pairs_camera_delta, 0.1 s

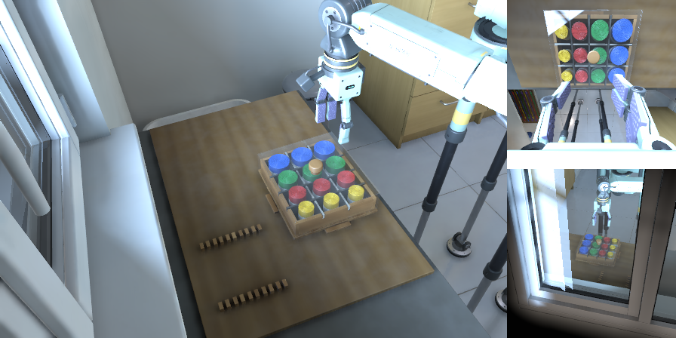R 171 -93 893, 6 71 70, -33 -65 69, 70. Base. Camera 781, -7 -71 -70

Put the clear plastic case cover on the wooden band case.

position x=+1 y=-2 z=-1 rotation rx=+0.0 ry=+0.2 rz=-0.3 | base forward=+0 left=+0 turn_left=+0.0
